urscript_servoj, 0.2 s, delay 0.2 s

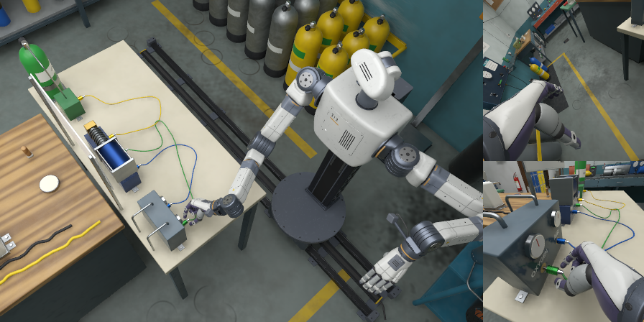R joints 39 1 -31 67 -31 -87 129, 716 -187 53, 64 -1 -77, -1 -100 0, 12, tips 14 27 124, 15 66 126, 6 43 70, -10 41 61, -22 39 56. L joints 82 103 -61 128 87 -72 28, 400 419 318, 0 0 -100, -100 0 0, 96, tips 15 12 123, 21 -106 124, 4 -106 125, -13 -107 122, -28 -104 102. Torso joints 758. Base. Camera 965 287 1567, -35 -32 -88, -76 65 6
servoj([0.6753, 0.0254, -0.5334, 1.1665, -0.5359, -1.5174, 2.2468]) # right
rq_move(222) # right
set_thumb([0.014, 0.027, 0.124]) # right
set_index([0.015, 0.066, 0.126]) # right
set_middle([0.006, 0.043, 0.070]) # right
set_ring([-0.010, 0.041, 0.061]) # right
set_little([-0.022, 0.039, 0.056]) # right
servoj([1.4230, 1.7944, -1.0716, 2.2362, 1.5236, -1.2526, 0.4941]) # left
rq_move(0) # left
set_thumb([0.015, 0.012, 0.123]) # left
set_index([0.021, -0.106, 0.124]) # left
set_middle([0.004, -0.106, 0.125]) # left
set_ring([-0.013, -0.107, 0.122]) # left
set_little([-0.028, -0.104, 0.102]) # left
set_torso([0.758])
set_base([0.000, 0.000, 0.0000])

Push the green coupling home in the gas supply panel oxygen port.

servoj([0.6734, 0.0316, -0.5400, 1.1762, -0.5293, -1.5247, 2.2479]) # right
rq_move(244) # right
set_thumb([0.014, 0.033, 0.124]) # right
set_index([0.015, 0.060, 0.126]) # right
set_middle([0.006, 0.043, 0.073]) # right
set_ring([-0.010, 0.041, 0.066]) # right
set_little([-0.021, 0.039, 0.059]) # right
servoj([1.4238, 1.7935, -1.0702, 2.2360, 1.5241, -1.2545, 0.4943]) # left
